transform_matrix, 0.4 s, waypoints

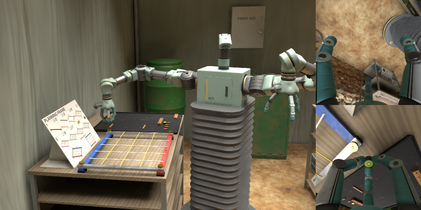R 270 -692 97, 0 0 -100, -75 -66 0, 17, tips 0 -16 145, 15 8 146, -14 9 146. L 383 415 328, 0 0 -100, 0 -100 0, 142, tips 0 82 147, 71 -41 147, -71 -41 147. Base. Camera 1870 638 743, -83 -49 -26, -51 86 -2
right matrix: 0.663 -0.748 -0.002 0.270 -0.748 -0.663 -0.001 -0.692 0.000 0.002 -1.000 0.097; gripper: 0.017; thumb: 0.000 -0.016 0.145; index: 0.015 0.008 0.146; middle: -0.014 0.009 0.146
left matrix: 1.000 0.001 -0.002 0.383 0.001 -1.000 0.000 0.415 -0.002 0.000 -1.000 0.328; gripper: 0.142; thumb: 0.000 0.082 0.147; index: 0.071 -0.041 0.147; middle: -0.071 -0.041 0.147
base: 0.000 0.000 0.000

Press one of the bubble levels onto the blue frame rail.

right matrix: 0.663 -0.749 0.000 0.434 -0.749 -0.663 0.001 -0.612 0.000 0.000 -1.000 0.097; gripper: 0.002; thumb: 0.000 0.003 0.135; index: -0.009 -0.005 0.130; middle: 0.010 -0.005 0.129
left matrix: 1.000 0.001 -0.002 0.382 0.001 -1.000 -0.001 0.415 -0.002 0.001 -1.000 0.328
